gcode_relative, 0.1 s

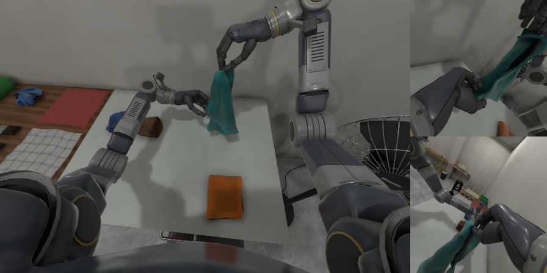R 524 -19 1167, -15 40 -91, -3 91 40, 0, tips 20 44 122, 20 61 126, 4 53 124, -13 52 121, -28 53 110. L 516 35 983, -58 -75 -31, -79 62 0, 30, tips 15 -24 124, 21 -69 125, 4 -69 125, -13 -70 122, -28 -72 109. Base. Head 5 57. Camera 105 6 1432, 54 5 -84, 9 -100 0

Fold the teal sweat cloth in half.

T2 G91 G1 X0.0 Y0.0 Z0.0 A0.0 B0.0 C0.0 S30.2
